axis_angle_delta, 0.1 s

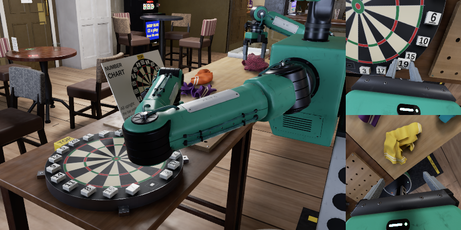R 392 -478 252, -1 0 -100, -48 -88 0, 110. L 443 249 78, 1 -1 -100, -3 -100 1, 33. Base. Camera -65 1085 545, 47 -80 -37, -86 -52 2

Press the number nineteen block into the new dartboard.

right position: 0.0 0.0 0.0; rotation: -1.00 0.03 0.01 0.1
left position: -1.8 5.5 0.0; rotation: 0.06 0.12 0.99 0.5; gripper: 2.3
base: 0.0 0.0 0.0
